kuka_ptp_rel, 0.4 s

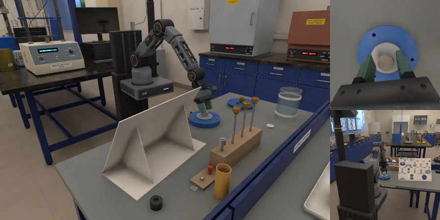R joints -9 44 94 0 19 -1, 619 89 901, 38 6 -92, 17 -99 0, 47. Torso joints 539. Base. Camera 1355 -646 1334, -77 50 -39, 55 83 -3

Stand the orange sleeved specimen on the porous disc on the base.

PTP_REL {A1 3.60, A2 -9.64, A3 4.91, A4 0.70, A5 5.05, A6 -0.65}
